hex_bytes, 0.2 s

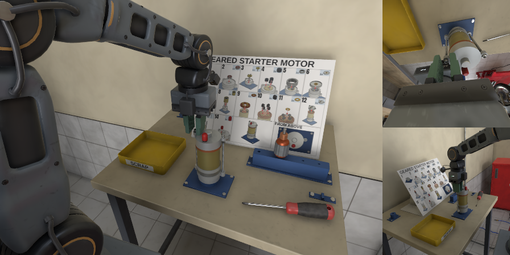R -6 302 506, 0 100 0, 92 0 -39, 18. Base. Camera 471, -3 51 86, 100 6 0

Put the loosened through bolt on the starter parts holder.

80080080080280081BFFF800800800
